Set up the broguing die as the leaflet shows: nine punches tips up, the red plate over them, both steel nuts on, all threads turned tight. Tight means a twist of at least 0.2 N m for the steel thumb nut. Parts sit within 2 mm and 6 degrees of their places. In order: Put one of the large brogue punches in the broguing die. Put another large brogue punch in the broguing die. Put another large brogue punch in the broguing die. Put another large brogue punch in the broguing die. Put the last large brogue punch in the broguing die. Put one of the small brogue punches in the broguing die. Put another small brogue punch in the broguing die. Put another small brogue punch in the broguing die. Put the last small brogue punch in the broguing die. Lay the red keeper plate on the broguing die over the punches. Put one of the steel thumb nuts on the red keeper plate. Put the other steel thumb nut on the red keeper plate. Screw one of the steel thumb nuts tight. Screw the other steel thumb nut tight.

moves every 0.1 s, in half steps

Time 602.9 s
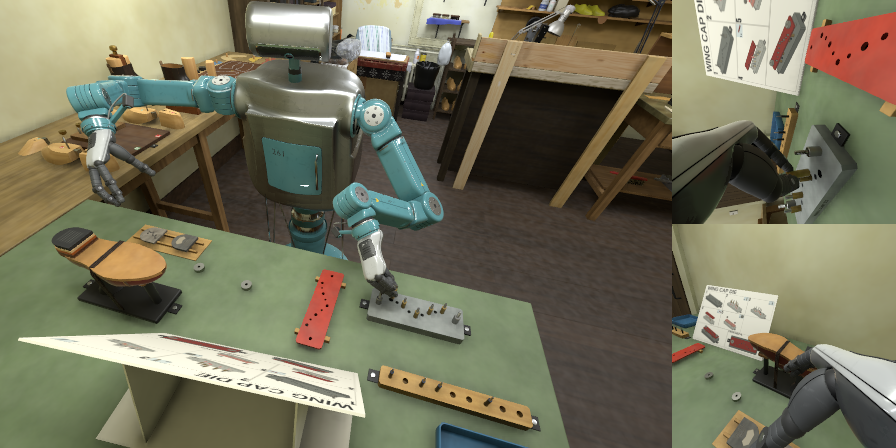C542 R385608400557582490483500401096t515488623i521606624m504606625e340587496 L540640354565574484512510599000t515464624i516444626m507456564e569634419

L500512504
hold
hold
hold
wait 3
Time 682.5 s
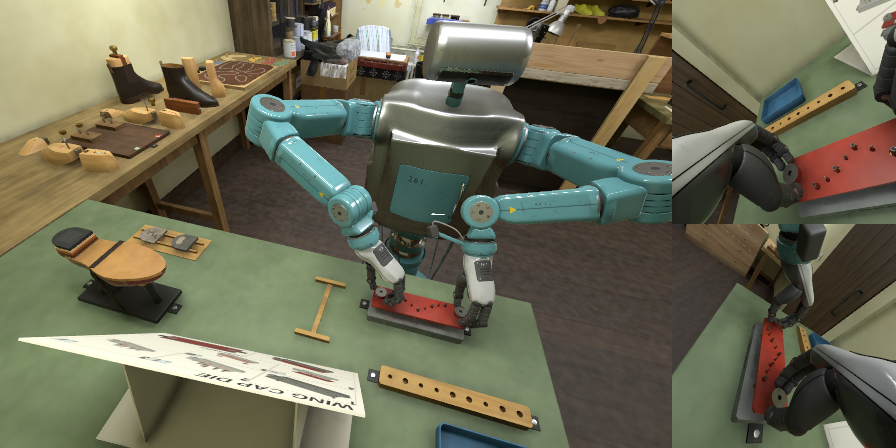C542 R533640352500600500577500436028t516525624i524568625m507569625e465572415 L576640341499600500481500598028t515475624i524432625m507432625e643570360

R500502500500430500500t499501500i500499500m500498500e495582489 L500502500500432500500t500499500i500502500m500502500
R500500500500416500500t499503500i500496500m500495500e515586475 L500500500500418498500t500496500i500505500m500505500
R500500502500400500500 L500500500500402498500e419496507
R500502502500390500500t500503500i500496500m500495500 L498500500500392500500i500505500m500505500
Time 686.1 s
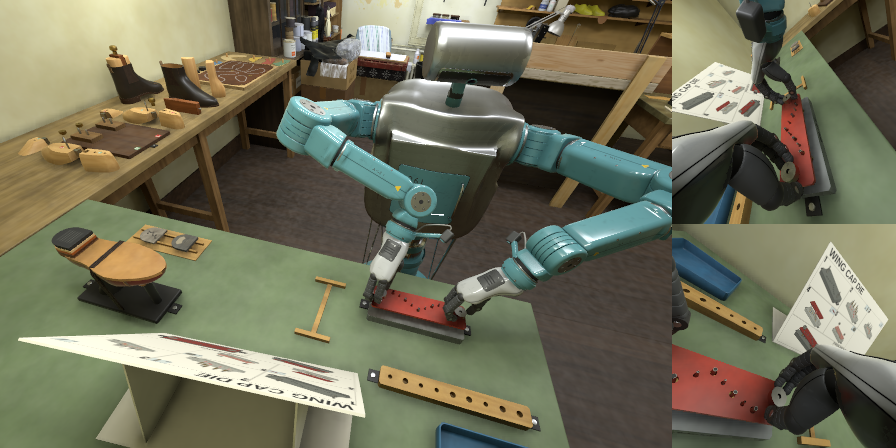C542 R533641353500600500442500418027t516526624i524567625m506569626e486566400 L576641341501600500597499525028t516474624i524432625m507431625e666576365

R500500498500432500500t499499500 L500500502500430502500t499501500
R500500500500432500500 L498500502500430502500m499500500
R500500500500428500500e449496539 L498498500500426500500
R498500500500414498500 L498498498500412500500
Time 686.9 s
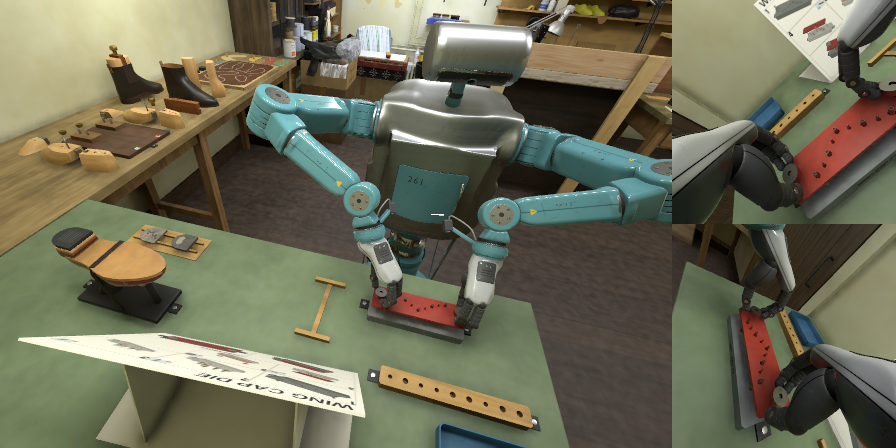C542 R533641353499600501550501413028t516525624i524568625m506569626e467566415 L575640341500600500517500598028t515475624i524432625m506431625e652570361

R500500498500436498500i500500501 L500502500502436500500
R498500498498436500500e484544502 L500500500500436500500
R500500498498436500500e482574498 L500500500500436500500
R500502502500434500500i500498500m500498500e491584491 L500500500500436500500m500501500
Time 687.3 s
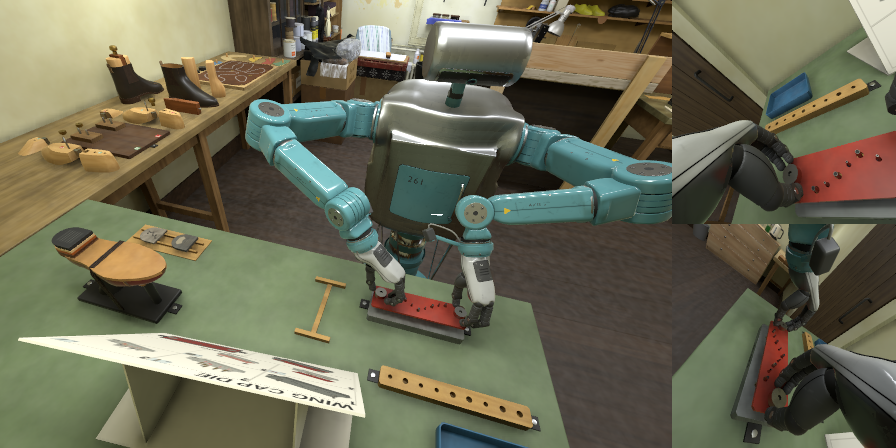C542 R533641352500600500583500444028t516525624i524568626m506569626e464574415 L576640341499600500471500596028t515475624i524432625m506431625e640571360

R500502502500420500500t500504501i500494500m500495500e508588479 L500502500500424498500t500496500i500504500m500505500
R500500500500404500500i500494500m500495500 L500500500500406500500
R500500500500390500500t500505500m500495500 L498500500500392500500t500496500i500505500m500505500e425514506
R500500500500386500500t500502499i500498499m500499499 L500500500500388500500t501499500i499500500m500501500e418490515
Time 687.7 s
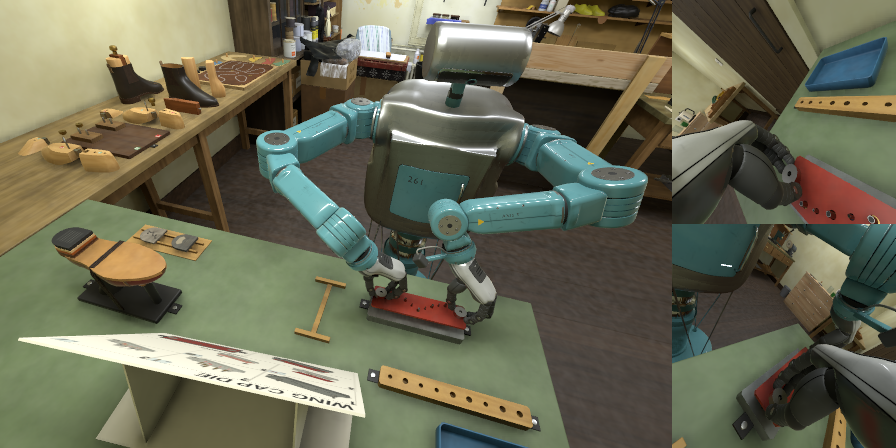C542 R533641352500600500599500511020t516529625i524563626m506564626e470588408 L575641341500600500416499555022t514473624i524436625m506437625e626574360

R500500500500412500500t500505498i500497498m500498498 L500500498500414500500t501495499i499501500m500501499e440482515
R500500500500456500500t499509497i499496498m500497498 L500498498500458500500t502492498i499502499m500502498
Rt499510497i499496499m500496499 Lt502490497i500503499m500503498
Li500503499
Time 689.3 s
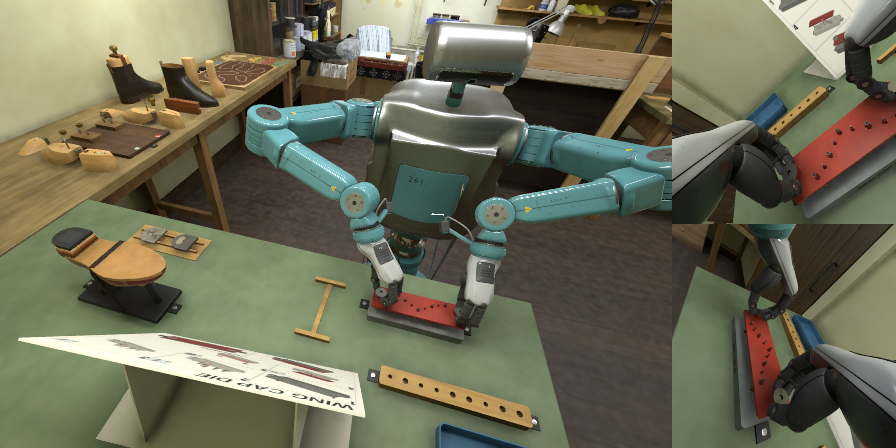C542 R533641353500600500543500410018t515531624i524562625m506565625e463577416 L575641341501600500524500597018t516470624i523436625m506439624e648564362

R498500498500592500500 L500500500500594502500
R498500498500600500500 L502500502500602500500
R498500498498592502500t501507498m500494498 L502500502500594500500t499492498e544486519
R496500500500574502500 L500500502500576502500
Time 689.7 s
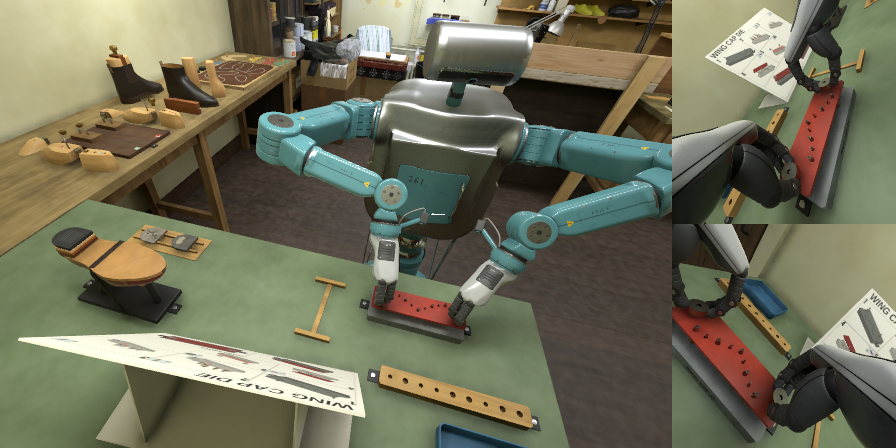C542 R533641352500600500480500402018t516530624i524562625m507564625e471578408 L576641341501600501578499563018t516469624i524435625m506438624e660564366

R496500500500564500500 L500500502500566502500
R498500500500560500500e544498467 L500500502500562500500
R498500502502562500500 L500500500498562500500e521552492
R498500502502564500500 L500500502498564502500e526586487
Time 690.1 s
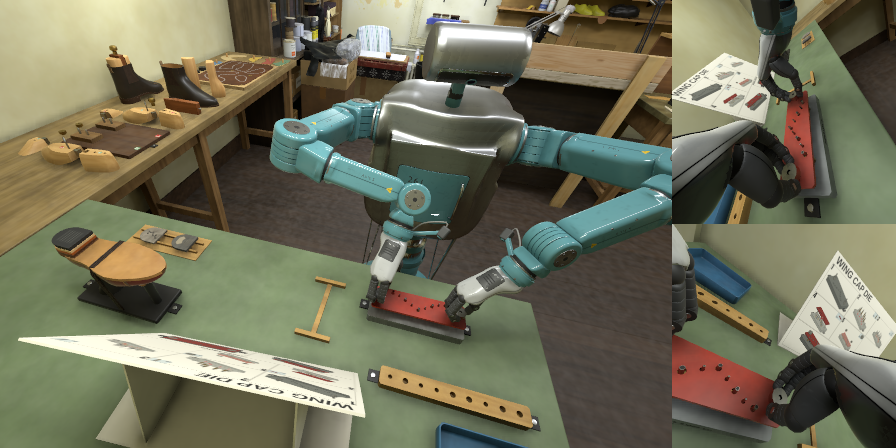C542 R533641352501600500440500420018t517530624i524562625m507563625e480578401 L575641341501600500597499523018t515469624i523436625m506438625e663566366

R498500502502564502500 L502500502500566502500t499492498i500506499m500504499e517590488
R498500502502572500500e559488472 L500500502500574500500e494590485
R498500502500590500500e572482470 L502502500500592498500
R498500502500608502500t499505499i499498500m500498499e583468473 L502502500500610500500t500496499i499503499m500503499
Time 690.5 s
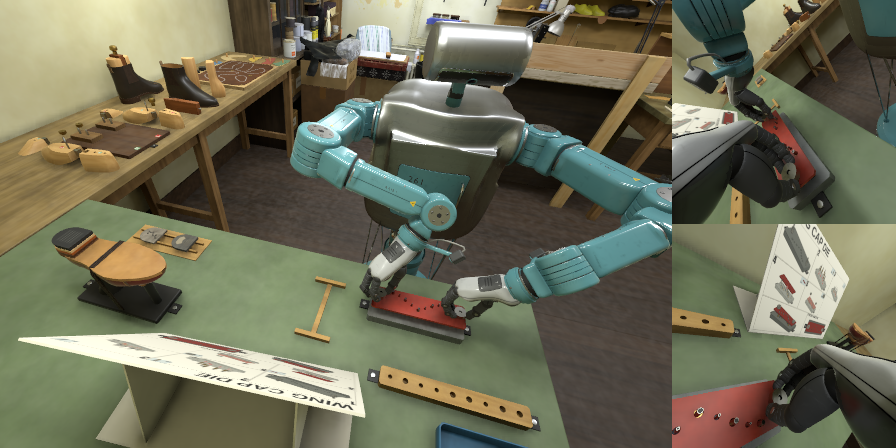C542 R533641352500600500406500467018t517529624i524562625m507563625e492577395 L575641341500600500594500465017t514469624i524436625m506437625e661584362

R498500502500616500500t500501500i500499500m500499500e577488476 L502502502500618500500t501499500i499500500m500501500
R500498502500582500500t500499500i500501500m500501500 L502500502500584500500t501501500i500499500m500499500
R500500502502496500500i500502500m500502500 L502500502500496498500t501502500i500498500m500499500
R500500502500422500500t501499500i500503500m500503500 L504500500498422498500t500502500i500497500m500498500
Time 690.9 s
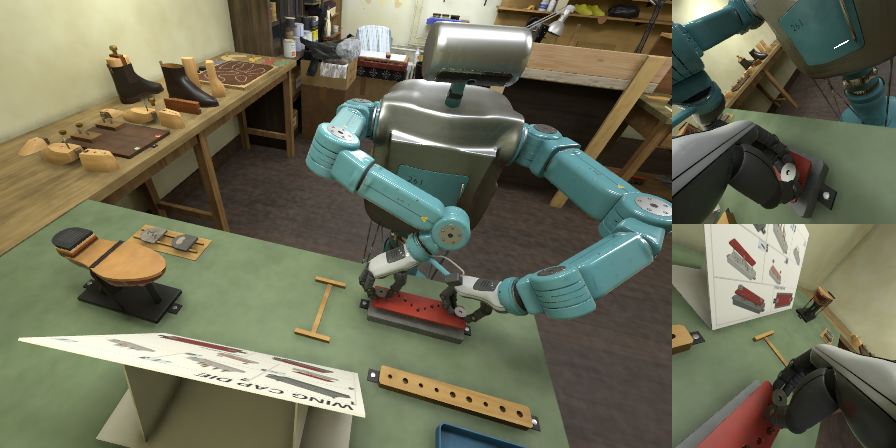C542 R532641352500600500400500495022t517527624i524563625m507564625e502575392 L575641341500600501580500440022t514471624i524434625m506435625e650588359

R502498502500390500500t500498500i500504500m500504500e439468525 L504500500498392500500t500502500i500497500m500497500
R500500502500392500500 L500500500498392500500t500502500m500498499e572456524
R500500500500406500500t500499500 L498500500500406500500
R502500500500420498500t499500500i500502500m500501500 L500498500500418502500
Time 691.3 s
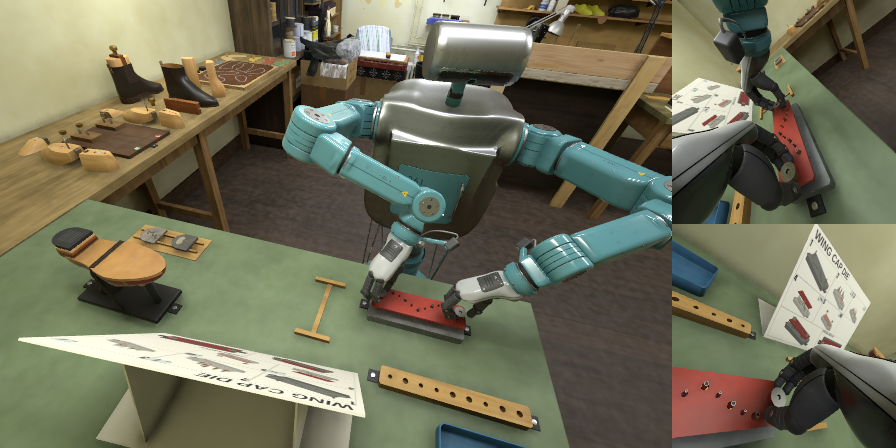C542 R533641352500600500429500430026t517526624i524566625m507568625e489570398 L576641341501600500600499507026t514473624i524432625m506433625e665581364

R500500500500428498500t499500500 L500498502498426502500t501501500m500499500e513450511
R500500500500430500500i500502500 L500498502500428502500e497446508
R500500500500430500500t499499500 L498498502500430502500t501502501
R500500500500430500500e447498538 L500500500500430500500
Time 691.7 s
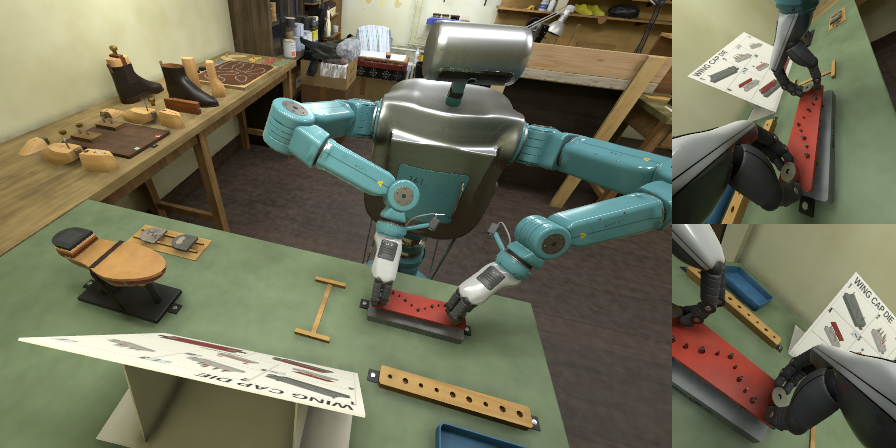C542 R533641352500600500473500404028t516525624i524568625m507568625e477569404 L576641341501600500583500555028t515475624i524432625m506432625e665571365

R498500500500418500500 L500500500500418500500m500499501
R498500500502404498500e444500550 L498498498500402502500e452500483
R498500500502404498500 L496496498498402502500
R500500500500418498500 L498498500498416502500
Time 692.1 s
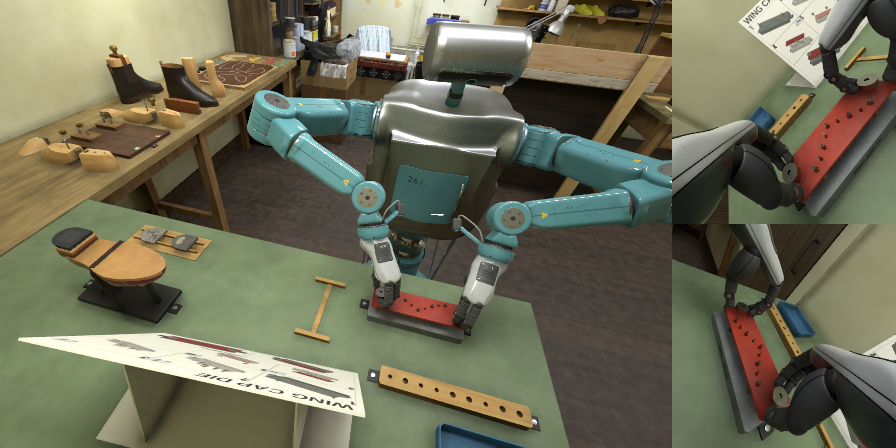C542 R532641353500600501536501407028t515525624i524568625m507568625e467569413 L575641341500600500533500594029t515475625i524431625m506431626e656571362

R500500500498428500500 L500500500500426500500e433496487
R500498498498432500500 L500502500502430500500
R500498498500432500500 L498500500500432500500
R500500498500434500500e488562497 L500502500500434500500
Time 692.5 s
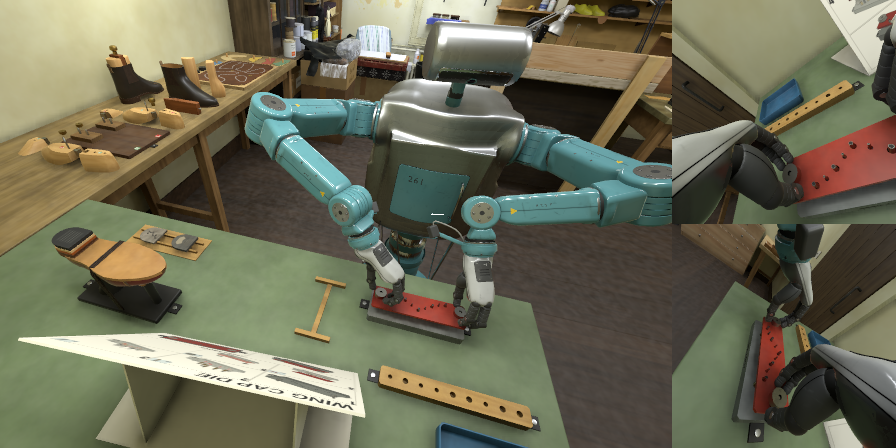C542 R533641352499600500576501435029t515525624i524568625m507568625e465571415 L576641341499600500483500599029t515475625i524431625m506431626e643572360

R500502500500432500500t500501500m500499500e493586489 L500500500500434500500t500497500i500502500m500502500
R498502500500420500500t500505500i500496500m500495500e508592479 L500500500500422500500t500493500i500505500m500506500e434508499
R500500500500402500500 L500502500500406498500i500505500e421496505
R500500500500390500500m500495500 L500500500500392498500t500498500i500501500m500501500e416494511
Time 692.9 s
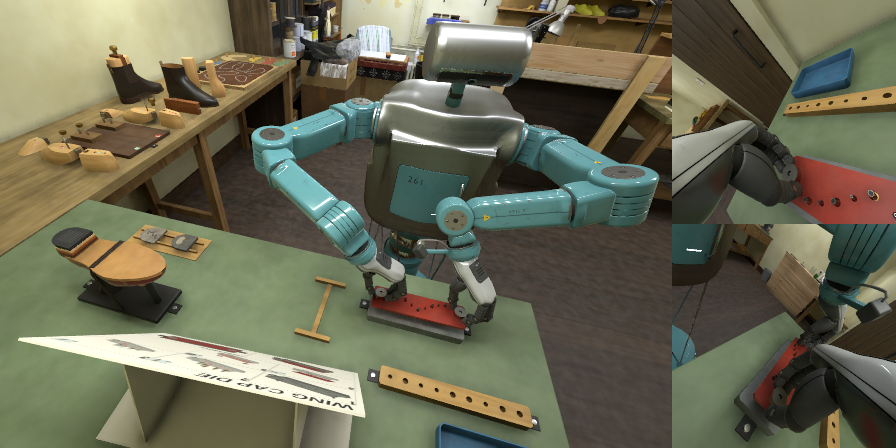C542 R532641352500600500600500491021t515529624i524565625m507565625e467587411 L576641341500600500430500571021t514472625i524436626m506436626e629573360

R502500502500386500500t500504500i500496500m500501500 L500498498500388500500t501495498i500501499m500500499e424502512
R502502502500442500500t500502499i499500500m499499499 L500500498500442500500t502491497i499502499m500501498
R500502498500532500500t500506499i499499500m499497499 L500500496500532500500t502495499i500503500m500503500
R500500500500590502500t500510497i499498499m499495498 L502498498498590500500t503495500
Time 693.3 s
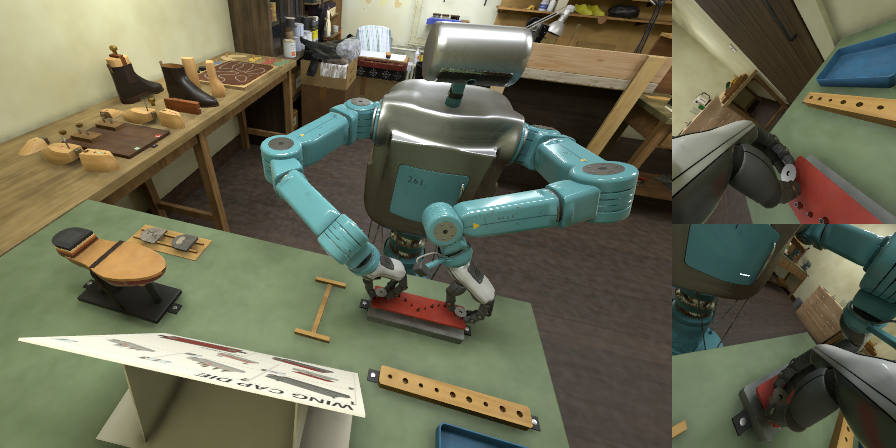C542 R532641352500600501600500506020t516530624i523564625m506564625e473590405 L575641341500600500419500558020t514471625i524436625m506437625e622572361

R500500502500604502500 L502500498498606500500t502496499i500499500m500499500
R500500500498598500500t501509498i500496499m500494498e452462549 L502500498500602500500t500492498i499502499m500501499e573476498
R500500500498588500500 L502500498502592500500t499489497i499503499m500502499
R500500500500582500500 L502500498500584500500t498489497m500503499
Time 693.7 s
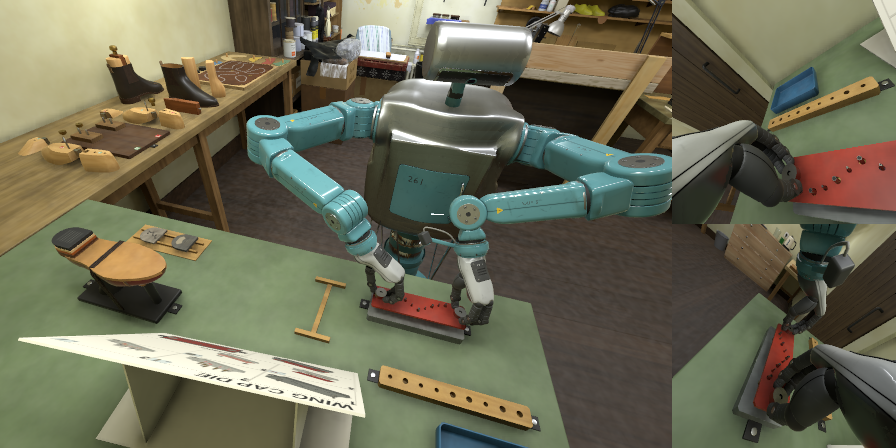C542 R532641353499600500582501443018t516531624i524563625m506564625e463583415 L575641341500600500474500597019t516470625i523436625m506437625e636568361

R500500500500580498500e493476511 L502500498500580502500t498489497i500505499m500503499e574490506
R500500500500580498500e498506502 L502500498500582502500m500503499
R500500500500582500500 L502500498500584500500t498489497
R500500498500590500500 L502500498500590500500t498489497
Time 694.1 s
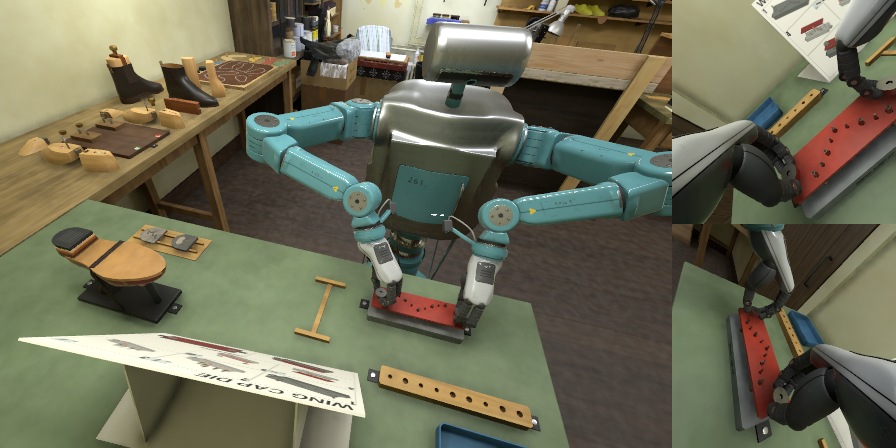C542 R533641353500600500537501407018t516531624i524564625m506565625e463582416 L575641341500600500532500595018t515470624i524436625m506437625e651567362

R500500498500598500500 L502500500500598500500e578504519
R498500498500598500500 L504500500500598500500
R498500498498586500500 L502500500500586500500e537492514
R498500500500572500500t501507498i499497499 L502500498500574502500
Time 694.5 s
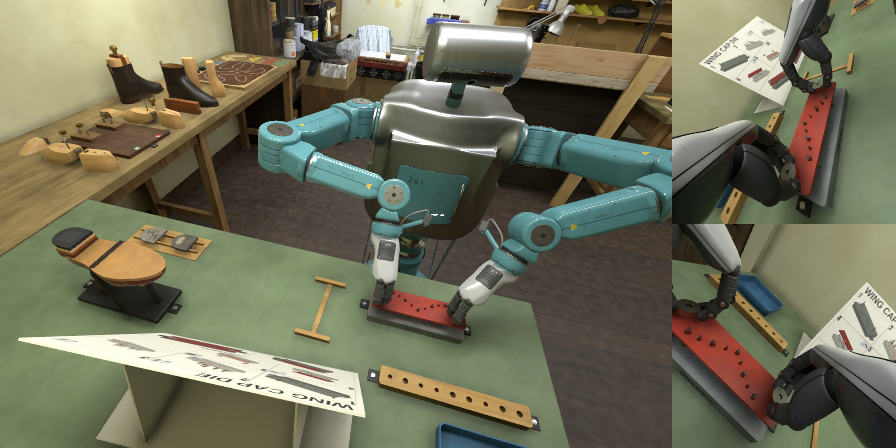C542 R533641352500600500473500404018t516531624i524563625m506564625e471583407 L575641341501600500582499557018t515469624i524435626m506436625e662567365

R498500500500566500500t501505499i499498500m500495499 L502500498500568502500t498491497i499506498
R498500500500566502500 L502500498500566500500e514530498
R498500500500566502500 L500500498500566500500e515562492
R500500500502566500500m500496498e554486470 L500500498500568502500e509580489
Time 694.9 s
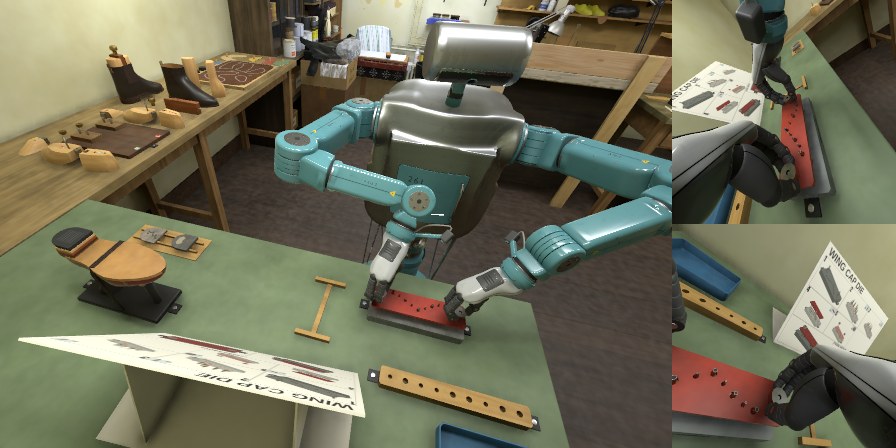C542 R533641352500600500432500427019t517529625i524563625m507563625e481584400 L575641341501600500599499513018t514469624i524436625m506436625e665573365

R500500500502572500500e562464471 L502500498500574502500e492588485
R500500500500590500500e578450468 L502500498500592500500e466588482
R500500502500606502500t500504499i500499499m500498499e588452471 L502500498500608500500t499494499i499504499m500503499
R498500502500614502500t500501500i500499500m500499500e589458478 L502500500500614500500t500499500i500501500m500501500
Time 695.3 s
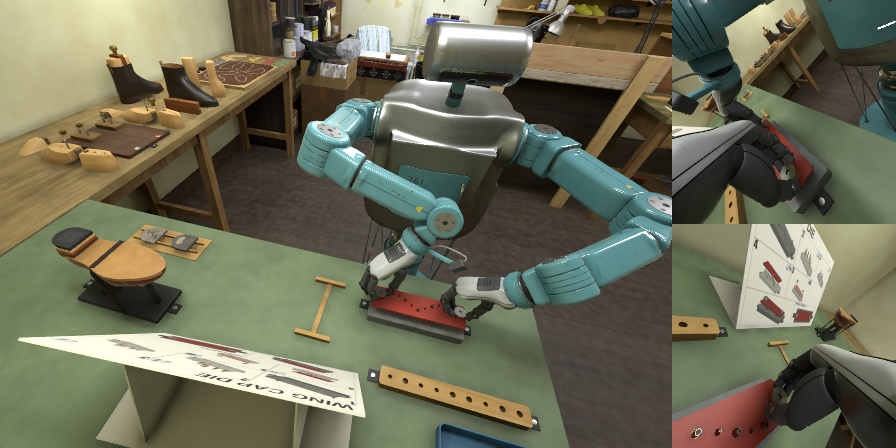C542 R533641352500600500401500485019t517529625i524563625m507563625e496575393 L575641341500600500585500448018t513469624i524435625m506436625e658589361

R498500502500588500500t500499500i500501500m500501500 L500500500500588500500t500501500i500499500m500499500
R500500500500504500500t500499500i500502500m500502500 L500500500500506500500t500502500i500499500m500499500
R500500500500426500500t501499500i500503500m500503500 L502502500498428498500t500502500i500498500m500498500
R502498500500392500500t501498500i500503500m500503500e439468525 L504500502498394500500t500502500i500497500m500497500
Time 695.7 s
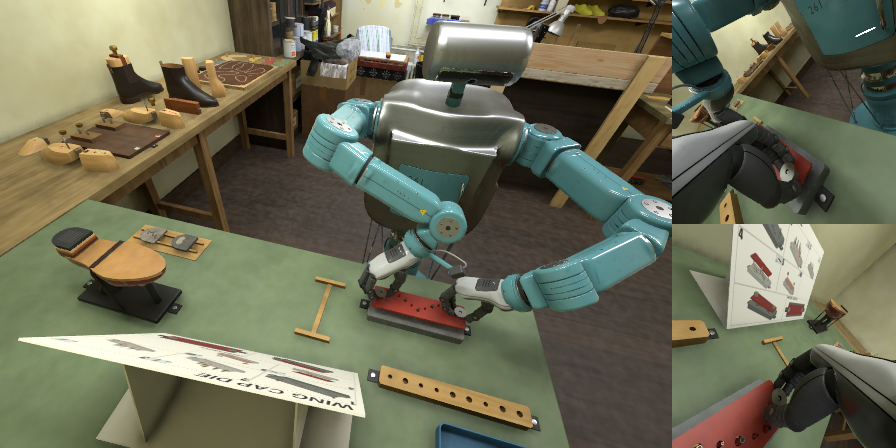C542 R533641352500600500403500477024t517527625i524566625m507566625e500571393 L576641341501600500589499455023t513471624i525434625m506433625e655590360

R500500502500392500500t500497499i500504500m500504500 L500498500498390500500t500503500i500497500m500497500e580460525
R500500500500404500500 L498498500500402502500i500498500
R500500500500416498500t499499500 L500498502500416502500e534452516
R502500500500422498500t498500500 L502500502500422502500t501501500
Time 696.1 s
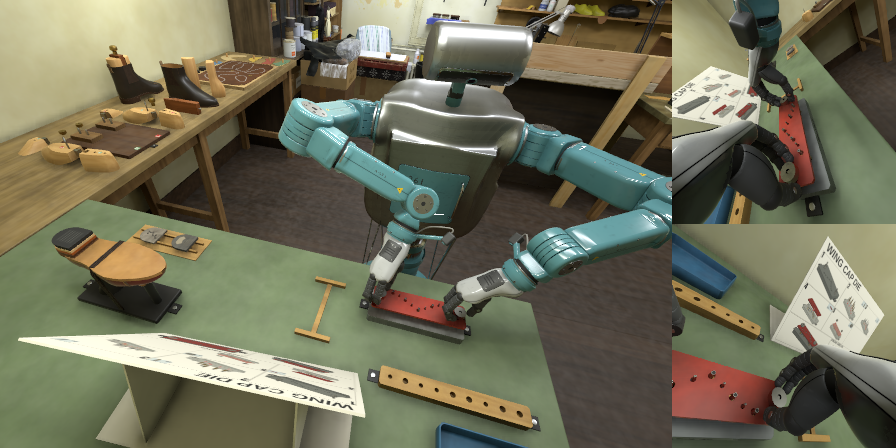C542 R533641352500600500439500421030t517524624i524569625m507569625e487567399 L576641341501600500598499521027t513474624i525431625m506431625e667582364

R500500500500424500500e441492538 L500500500500424502500t501501500e500460504
R498500500500426500500 L498500502502424502500i499500500
R500500500500424498500 L498498500502422500500t501501500
R500500500500412498500e440502548 L498498498500410500500
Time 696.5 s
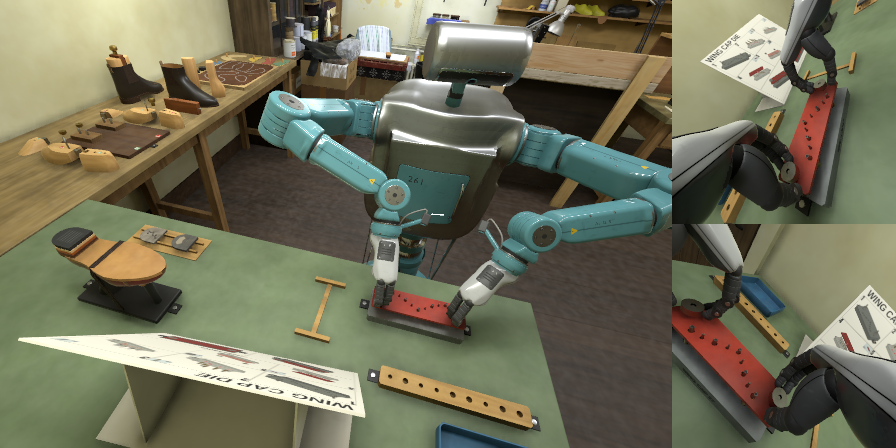C542 R533641352500600500491500400029t515525624i524569625m507569625e475567407 L576641341501600501572499569028t514475624i524431625m506431625e665576364

R498500502500400500500 L498500498498398502500
R498500502500408500500 L498500500498406502500e432494480
R500500498500424498500 L500498500500422500500
R500498498500434498500 L500498498500432500500
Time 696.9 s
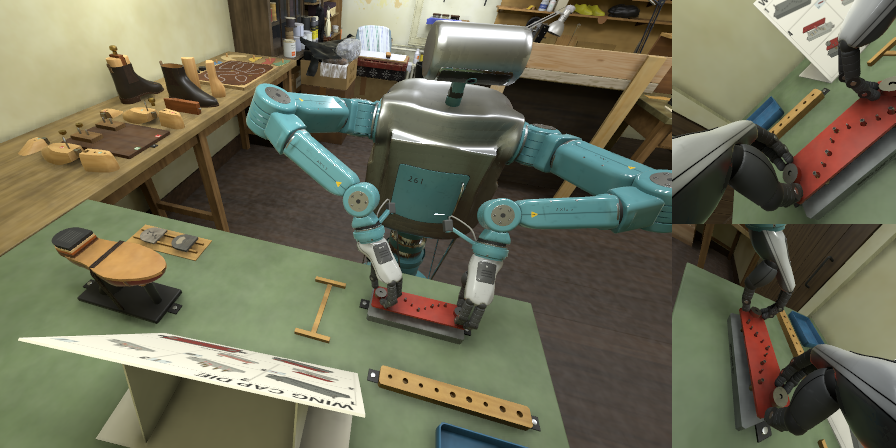C542 R533641353500600501550500414029t515525624i524569625m507569625e467566415 L576641341500600500517500598029t515475624i524431625m506431625e653576361

R500500498500436500500 L500502500500436500500
R500500498500436500500e484544502 L500502500500436500500
R500500498500436500500e482578496 L500500502500436500500
R498500500500434500500t500501500m500499500e489588493 L500500500500436498500t500499500i500501500m500501500e440504495
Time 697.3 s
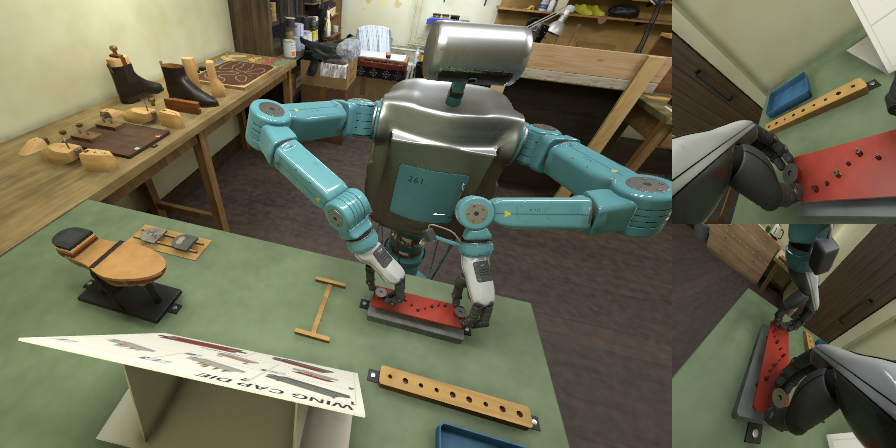C542 R533641352500600501583501445029t515525624i524569625m507569625e464574415 L576641341499600500471500596029t515475624i524431625m506431625e642577359

R500500500500422500500t500505500i500496500m500495500e508590479 L498500500500424498500t500495500i500505500m500505500e427482502
R500500500500404500500 L500500500500406500500e415470509
R500502502500390500500i500496500m500495500 L500500500500392500500t500498500i500505500m500505500e414476513
R502500500498386500500t500504500i500496500m499500500 L500500498500386500500t501498499i500500499m500500499e418480517
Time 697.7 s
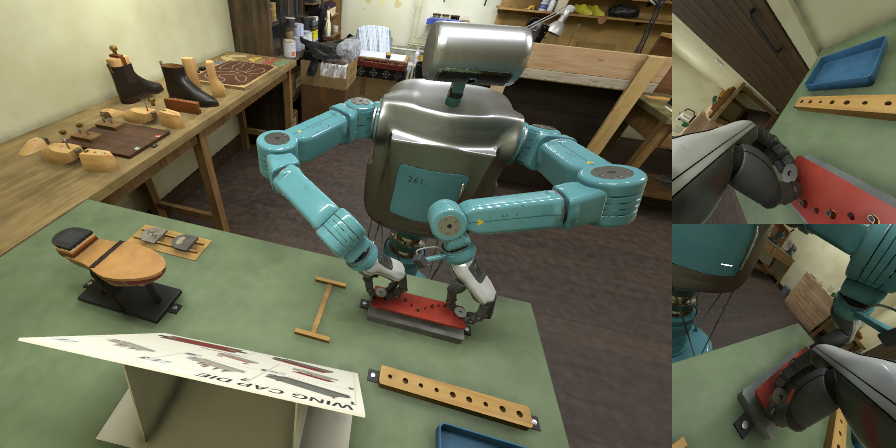C542 R532641352500600501599500511021t516529624i524565625m507565625e470588408 L576641341500600501416499555021t514473624i524436625m506436625e625573360

R502500500498412498500t500502499i500499500m499498499 L500500498498414500500t502494498i500501499m500501499
R500500500500456500500t499507498i500499499m500497499 L500498498498458500500t502490498i500502499m500502499e475494507
R500500500500488502500t499510497i499498499m500495498 Lt502490498m500503499
Lt501490498i499503500m500503499
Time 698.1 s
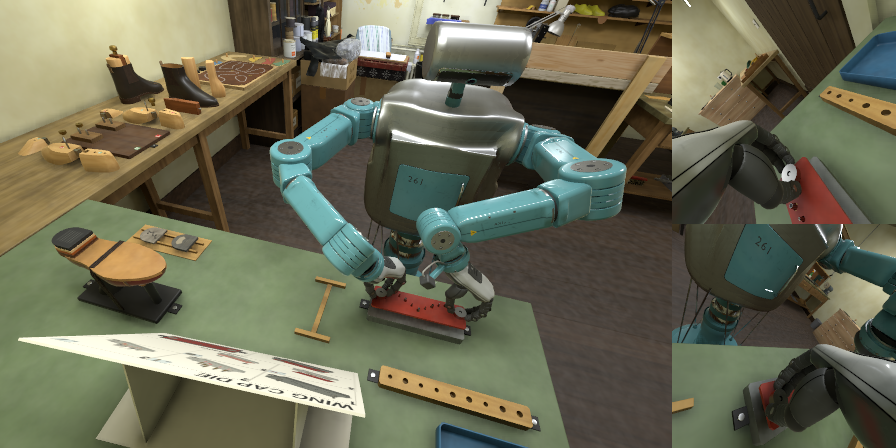C542 R532641353501600501592499540019t517529624i523563625m506564625e479590401 L575641341500600500404500528019t515471624i524437625m506437625e618572362

Rt499510498i500497500 L502500498i499503500m500504499
R502500498498512502500 L502500498500512500500t501490498
R502500498500552502500 L502500498500552500500
R500500498500592502500 L502500498500594500500i500503499
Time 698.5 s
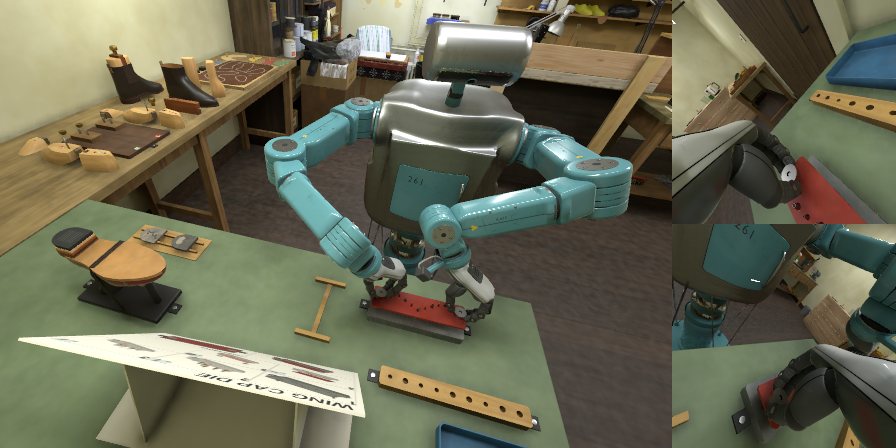C542 R532641352500600501599500516018t516530624i524562625m506564625e475590404 L575641341500600500413500550019t515471624i523437625m507437625e619571362

R500500500500610502500i499498499e427476562 L502500498500612500500e567468497
R500500498498610500500e441452558 L502502498500612500500
R500500498498596500500 L502502498500600500500
R500500498500584498500e483446524 L502500500500586500500
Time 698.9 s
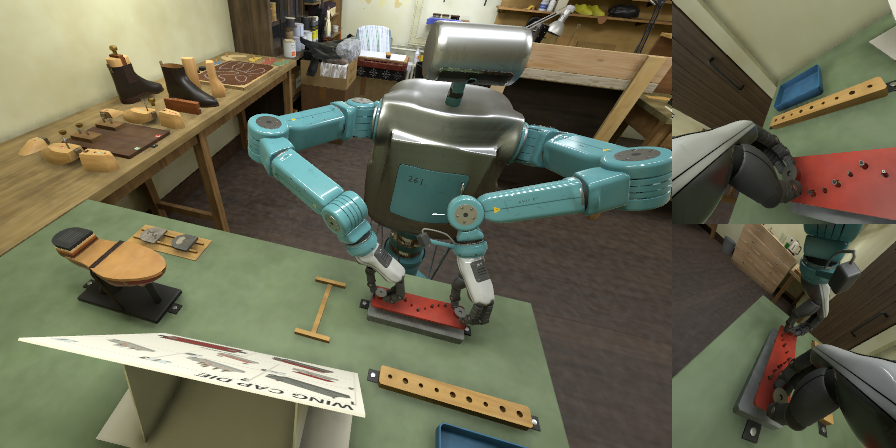C542 R533641353499600500584501446018t516531624i524563625m506564625e464582414 L575641341500600500469500595019t515471624i524437625m507437625e633565361

R500500498500576498500 L502500498500580500500
R500500500500576498500t501508497e497484506 L502500498500580500500e574494506
R500502500500580500500 L502500500500582500500
R498500498500584500500 L502500500500584500500
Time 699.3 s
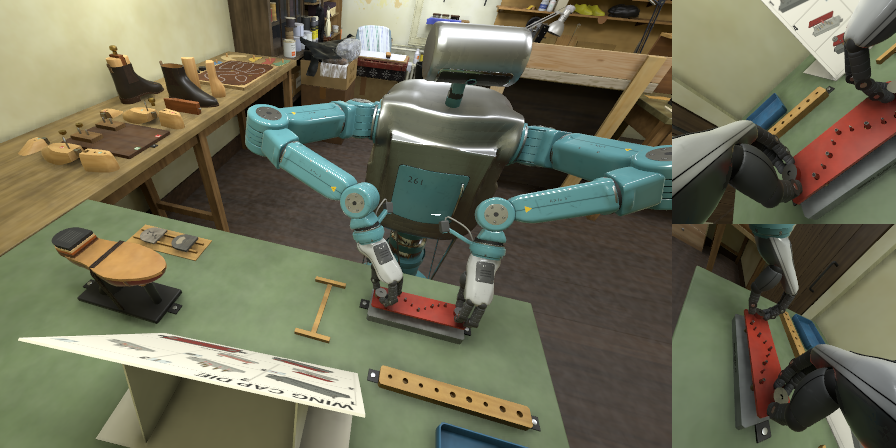C542 R533641353500600500543500410018t516531624i524564625m506565625e463577416 L575641341500600500524500597019t516471624i524437625m507437625e648564362

R498500498500592500500 L502502500500592500500e577506515
R498500498500600500500 L502502500500602500500
R498500498498590500500 L502502500500592500500e542484519
R498500498498572500500 L502502500500576502500t498491498i499505499
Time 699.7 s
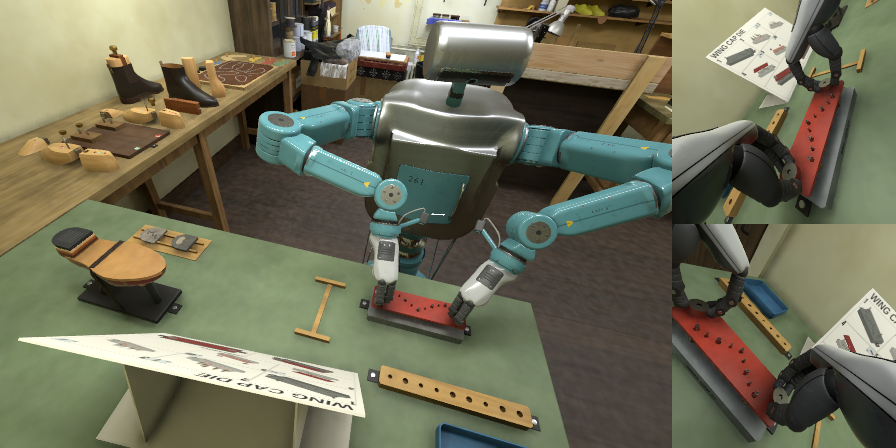C542 R533641352500600500481500402018t516531624i524563625m506564625e471578408 L576641341501600500578499563019t516470624i524436625m507437625e660564366

R498500500500562500500 L500502502500564500500
R498500500502560500500 L500502500500560500500
R498500500502560500500 L500502500500562500500e521550492
R498500500500562502500e548500469 L500502500500564502500e530584487
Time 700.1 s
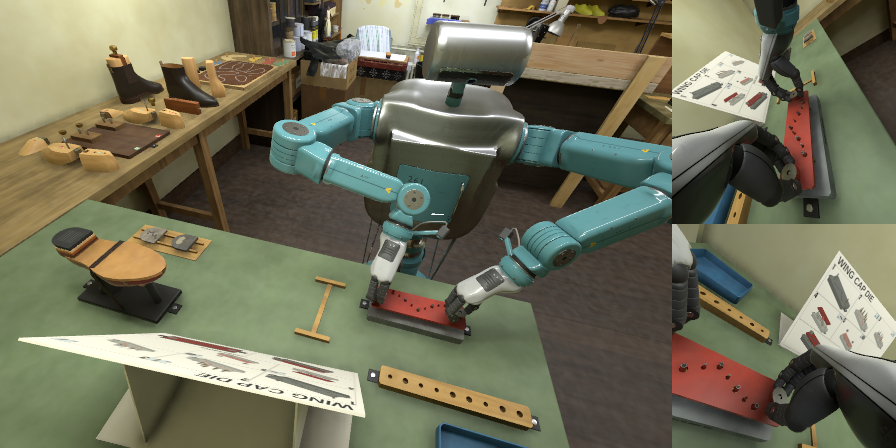C542 R533641352501600500441500419018t517530624i524563625m506564625e479579401 L575641341501600500597499525019t515470624i524436625m507436625e662565366

R498500500500564502500 L502502500500566502500e518596486
R498500500502570500500e557486472 L502502500498574500500e498592486
R498500502502590500500e572480470 L502502500498592500500
R498500502502606500500t500506499m500497499e586466471 L502502500500608500500t499495498i500503499m500503499
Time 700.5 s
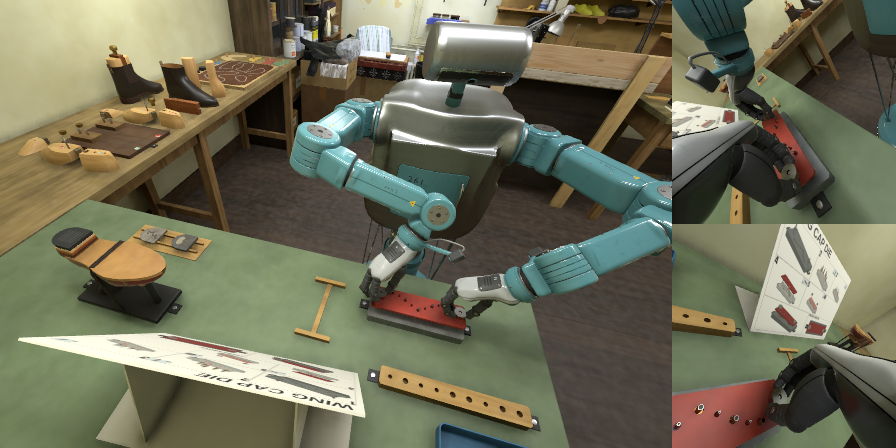C542 R533641352500600500406500465018t517530624i524563625m506564625e492577395 L575641341501600500594499467019t515470624i524436625m507436625e662583362

R498500500500614500500t500502500i500499500m500499500e577486476 L502502500502616500500t500499500i500501500m500501500
R498498502500588502500t500499500i500501500m500501500 L502502502500590502500t500501500i500499500m500500499
R500500502500506500500i500502500m500502500 L502502502500506500500t500502500i500499500m500499500
R500500500500428500500t501499499i500503500m500503500 L502500500498428498500t500502500i500498500m500498500
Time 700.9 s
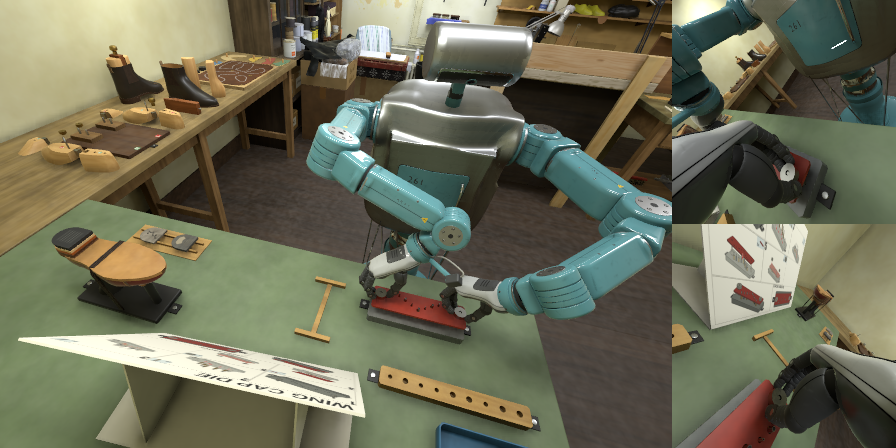C542 R533641352500600500400500497022t517527624i524564625m506565625e502575392 L576641341500600500579500438022t515471624i524435626m507434625e650588359

R500498500500392500500i500503500m500503500e439468525 L502498500498392500500t500503500i500497500m500497500
R500500500500390500500i500502500 L500500498498390502500t500504500i500496500m500497500
R500500500500404500500 L500500498500404502500t500503500e552448522
R500500502500420500500t499500500m500501500 L498498500500420502500m500499500
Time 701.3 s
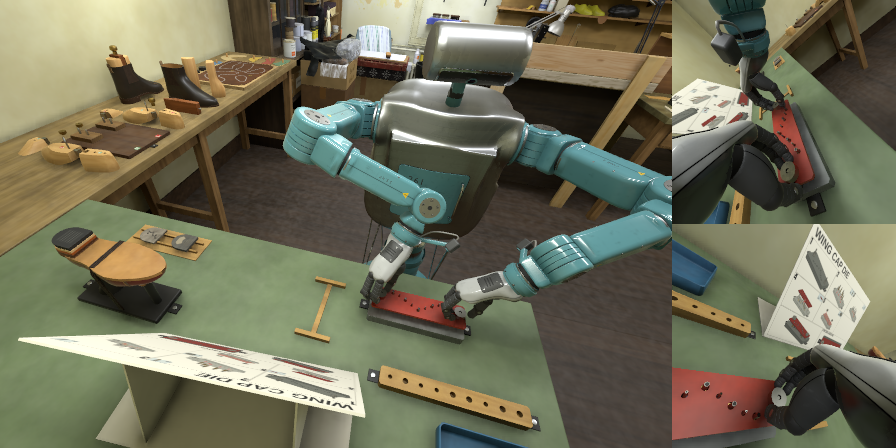C542 R533641352499600500428500431025t517527623i524567625m506567625e489570397 L576641341501600500600499506029t515475624i524431626m507431625e665581364

R500500500500428498500t499499500i500501500e446488532 L498498502500426502500
R500500500500430498500t499499501 L500498502500428502500e501452508
R500500500500430500500t499498501i500502501m500501501 L500498502502430502500
R500500500500430500500 L498500502502430502500
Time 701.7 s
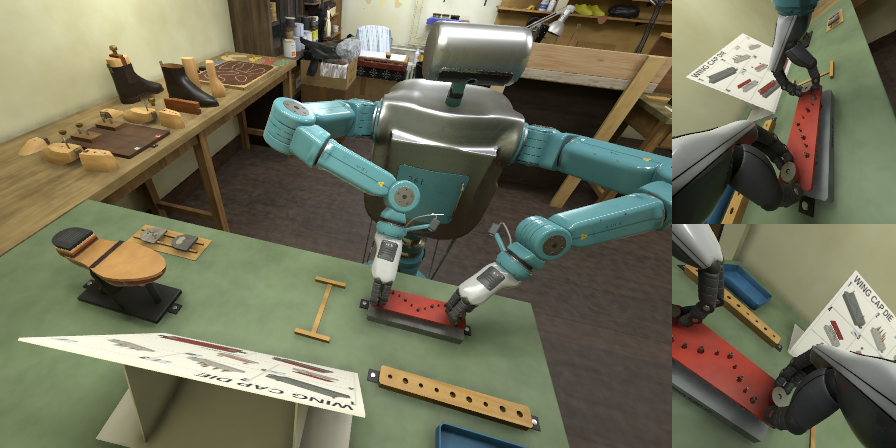C542 R533641352499600500471500404028t516525624i524568625m507568625e478569404 L576641341500600501584499554029t515475624i524431626m507431625e665571365

R500500500500420498500e445502544 L498500500500418500500
R500500500500404498500t499500500 L498498498498402500500
R498500500500404500500 L498498498498402502500e434498481
R498500500500416500500 L498500498500414502500
